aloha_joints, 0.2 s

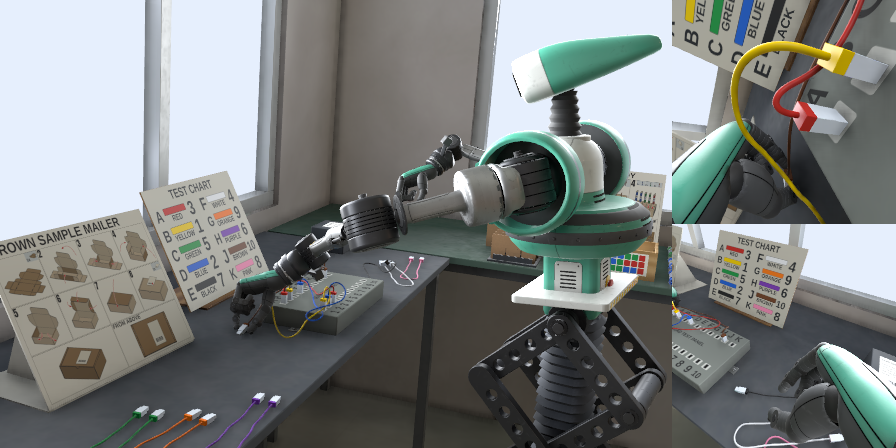R joints 51 64 -32 76 107 -72 -14, 542 -364 204, -17 47 -86, 93 36 1, 10, tips 15 29 124, 15 64 125, 6 44 74, -10 41 66, -22 39 60. L joints 77 39 -98 80 25 -69 61, 613 284 16, 2 49 -87, -100 -8 -6, 9, tips 14 -30 124, 15 -65 125, 7 -43 74, -10 -40 66, -21 -39 60. Torso joints 262. Base. Camera -427 1721 635, 49 -85 -21, -86 -51 6
[1.335, 0.688, -1.707, 1.404, 0.431, -1.196, 1.057, 0.10, 0.014, -0.030, 0.124, 0.015, -0.065, 0.125, 0.007, -0.043, 0.074, -0.010, -0.040, 0.066, -0.021, -0.039, 0.060, 0.890, 1.123, -0.566, 1.318, 1.869, -1.264, -0.241, 0.10, 0.015, 0.029, 0.124, 0.015, 0.064, 0.125, 0.006, 0.044, 0.074, -0.010, 0.041, 0.066, -0.022, 0.039, 0.060, 0.262, 0.000, 0.000, 0.000]

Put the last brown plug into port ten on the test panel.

[1.368, 0.750, -1.738, 1.453, 0.465, -1.074, 1.008, 0.09, 0.015, -0.030, 0.124, 0.015, -0.065, 0.126, 0.007, -0.043, 0.074, -0.010, -0.040, 0.066, -0.021, -0.039, 0.059, 0.892, 1.124, -0.566, 1.320, 1.869, -1.265, -0.239, 0.10, 0.015, 0.029, 0.124, 0.015, 0.064, 0.125, 0.006, 0.044, 0.074, -0.010, 0.041, 0.066, -0.021, 0.039, 0.060, 0.261, 0.000, 0.000, 0.000]
